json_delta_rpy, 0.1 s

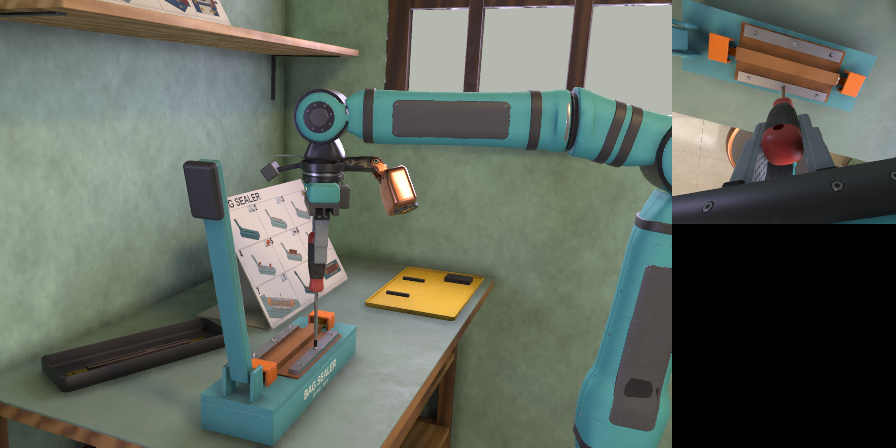R 460 231 1042, 1 0 -100, 71 -70 1, 31. Camera -184 1004 1305, 61 -77 -21, -78 -63 3

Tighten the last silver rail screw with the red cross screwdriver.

{"arm": {"position": {"x": 0.9, "y": 0.1, "z": 1.1}, "rotation": {"roll": 0.1, "pitch": 0.5, "yaw": 9.0}, "grip": 0.20}}
